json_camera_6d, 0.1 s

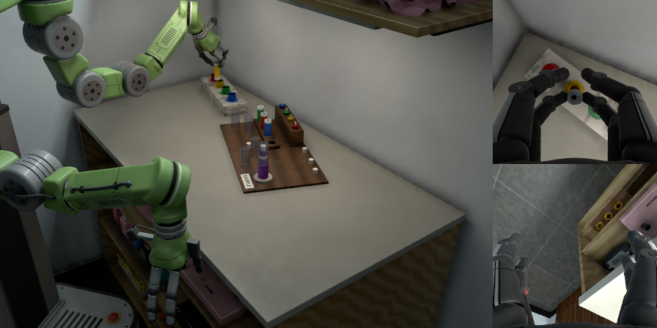R -136 249 988, 1 86 51, 28 -49 83, 126, tips 18 -74 147, 18 74 147, -18 74 147, -18 -74 147. L -104 -386 1856, 35 43 83, 83 27 -49, 14, tips 18 15 147, 18 -15 146, -18 -16 147, -18 17 147. Base. Camera 1556, -1 -86 -51
{"right": {"position": [-0.136, 0.249, 0.988], "rotation": [-0.960, -0.136, 0.245, 0.280, -0.489, 0.826], "gripper": 0.126, "thumb": [0.018, -0.074, 0.147], "index": [0.018, 0.074, 0.147], "middle": [-0.018, 0.074, 0.147], "ring": [-0.018, -0.074, 0.147]}, "left": {"position": [-0.104, -0.386, 1.856], "rotation": [0.438, -0.860, 0.261, 0.829, 0.275, -0.487], "gripper": 0.014, "thumb": [0.018, 0.015, 0.147], "index": [0.018, -0.015, 0.146], "middle": [-0.018, -0.016, 0.147], "ring": [-0.018, 0.017, 0.147]}, "base": [0.000, 0.000, 0.000]}

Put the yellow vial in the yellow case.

{"right": {"position": [-0.137, 0.249, 0.988], "rotation": [-0.960, -0.135, 0.245, 0.280, -0.490, 0.825], "gripper": 0.126, "thumb": [0.018, -0.074, 0.147], "index": [0.018, 0.074, 0.147], "middle": [-0.018, 0.074, 0.147], "ring": [-0.018, -0.074, 0.147]}, "left": {"position": [-0.105, -0.386, 1.855], "rotation": [0.438, -0.860, 0.261, 0.829, 0.275, -0.487], "gripper": 0.014, "thumb": [0.018, 0.015, 0.147], "index": [0.018, -0.015, 0.147], "middle": [-0.018, -0.004, 0.143], "ring": [-0.018, 0.004, 0.142]}, "base": [0.000, 0.000, -0.001]}
